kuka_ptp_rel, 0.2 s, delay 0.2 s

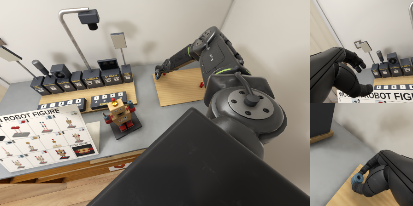R joints 80 56 -139 61 139 1 1, 554 -491 891, 9 19 -98, 93 -38 1, 8, tips 12 24 104, 13 53 106, 5 37 57, -8 34 51, -18 33 46. L joints 106 65 -111 118 37 -36 87, 581 200 1214, 38 -34 -86, -92 0 -40, 35, tips 13 -15 104, 20 -63 105, 5 -63 106, -8 -33 55, -18 -33 50. Torso joints 874. Base. Head -43 57. Camera 105 -48 1530, 39 -37 -84, -68 -73 0

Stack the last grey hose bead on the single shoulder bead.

R: PTP_REL {A1 -1.13, A2 1.36, A3 6.66, A4 2.27, A5 -2.72, A6 -4.76, A7 -6.52}
R: GRIP(0.0)
L: PTP_REL {A1 -0.01, A2 -0.02, A3 -0.02, A4 -0.07, A5 0.02, A6 0.06, A7 -0.02}
L: GRIP(35.7)
